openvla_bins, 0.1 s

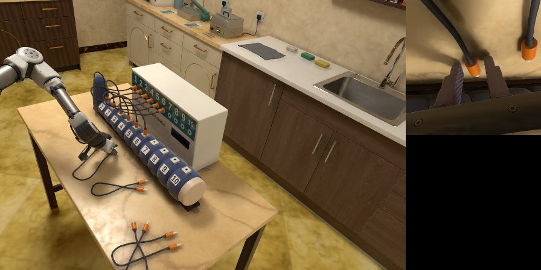R -402 71 1280, 11 37 92, -90 -35 25, 30. Base. Camera 1687, 13 -79 -59

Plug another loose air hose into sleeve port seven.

128 128 127 128 128 128 69 128 128 128
